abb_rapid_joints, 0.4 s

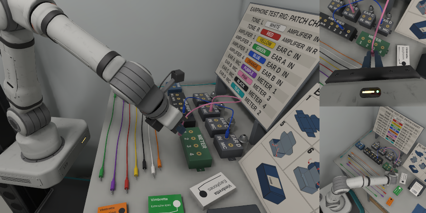R joints 21 17 99 42 55 -88, 622 -84 930, 42 42 -80, 71 -70 1, 10. Torso joints 293. Camera 640 -533 1281, -14 84 -53, 99 15 -1
MoveAbsJ [20.9,16.7,99.1,41.7,55.4,-88.4], vmax, fine, tool0;
g_MoveTo 10.2;
Set_torso [292.7];

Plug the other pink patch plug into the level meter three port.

MoveAbsJ [19.8,18.7,105.2,63.0,46.0,-101.6], vmax, fine, tool0;
g_MoveTo 0.3;
